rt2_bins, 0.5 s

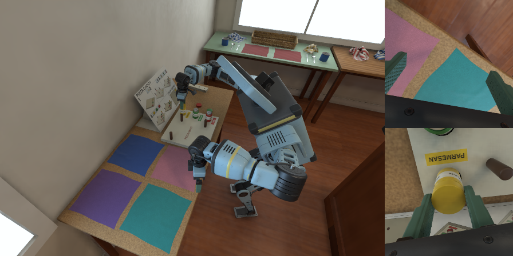R 548 -272 900, 0 0 -100, 26 97 0, 41. L 483 353 973, 0 0 -100, 0 100 0, 110. Base. Camera 546 836 1749, -5 -72 -69, -100 4 3

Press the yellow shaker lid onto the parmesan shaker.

0 128 128 122 128 128 128 182 128 128 128 128 128 128 0 128 128 128
